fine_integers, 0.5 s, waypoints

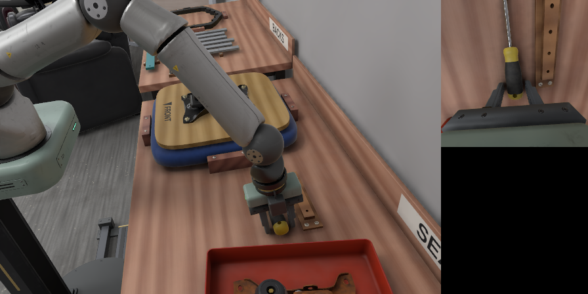R 623 -246 18, 12 0 -99, 99 0 12, 45. Base. Camera 492 -770 624, 4 81 -58, 99 -13 -11
62287,-24572,1753,21601,21542,1255,4475,0,0,0

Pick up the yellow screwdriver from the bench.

62315,-24614,3300,21819,21809,-33,2138,0,-23,0
